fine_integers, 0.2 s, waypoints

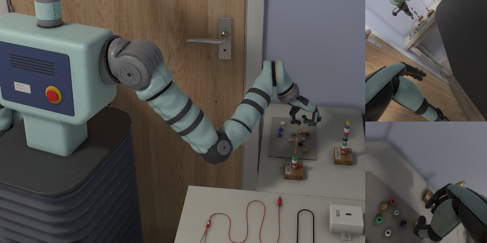R 373 -596 75, -1 0 -100, 19 -98 0, 10, tips 14 23 91, 14 55 91, 6 37 62. L 249 60 81, 0 0 -100, -42 91 0, 81, tips 13 10 103, 18 -89 104, 3 -90 105. Base. Camera -1061 -901 1102, 74 36 -57, 42 -91 -4
37346,-59554,7537,-31249,-2996,145,1034,1408,2298,9061,1448,5505,9138,555,3679,6200,24918,6021,8108,6749,-30665,1,8060,1280,1035,10331,1780,-8905,10425,344,-8953,10525,0,0,0

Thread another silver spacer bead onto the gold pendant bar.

39510,-59250,4826,-31263,-2873,14,1088,1397,2296,9061,1417,5502,9137,554,3692,6171,24922,6015,8118,6747,-30678,21,8060,1268,1030,10332,1784,-8902,10426,339,-8951,10525,13,-5,4
